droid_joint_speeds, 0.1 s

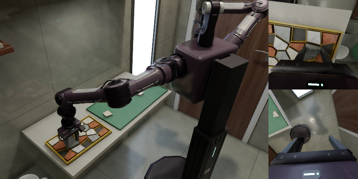R joints 7 132 6 123 -75 42 128, 355 -364 313, 0 0 -100, 0 -100 0, 110. L joints 75 106 -99 82 -67 7 85, 234 661 37, 0 0 -100, -31 95 0, 52. Torso joints 754. Base. Camera -572 862 908, 67 -48 -56, -56 -82 3

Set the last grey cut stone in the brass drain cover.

[0.00, 0.00, 0.00, 0.00, 0.00, 0.00, 0.00, 0.00, -0.01, -0.01, -0.01, -0.01, 0.02, 0.01, 0.00, 0.60, 0.000, 0.000, 0.000, 0.00]
